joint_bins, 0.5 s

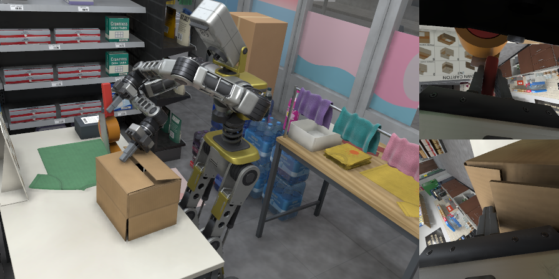R joints 68 11 -84 101 -162 73 -9, 513 92 221, 76 32 -56, -58 -5 -81, 0. L joints 116 -19 -111 75 -107 86 93, 501 -118 325, 75 23 -62, -8 96 26, 22. Torso joints 452. Base. Camera 942 1235 956, -51 -73 -46, -85 52 12

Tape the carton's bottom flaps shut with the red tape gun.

127 128 127 128 127 127 128 0 132 143 127 147 126 127 132 0 128 128 128 128
